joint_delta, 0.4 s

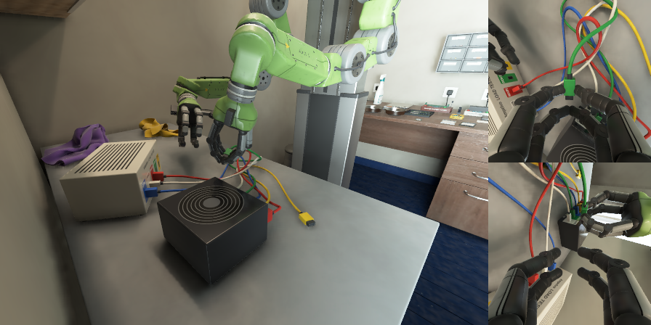R joints 9 -26 62 56 87 -84 -68, 559 -58 137, 47 78 -42, 0 47 88, 24, tips 18 -20 147, 18 20 147, -18 20 147, -18 -20 147. L joints -6 -7 69 42 60 -121 -10, 545 71 117, 6 -33 -94, -47 82 -32, 10, tips 19 12 146, 18 -13 146, -18 -4 145, -18 5 145. Torso joints 743. Base. Camera 858 468 325, -63 -66 -41, -72 69 -2

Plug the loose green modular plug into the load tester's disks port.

R501499500501500499499499i500500500m500501500r500499500 L460687342446489608289490t500468480i500544469m500540467r500460468 B500500500
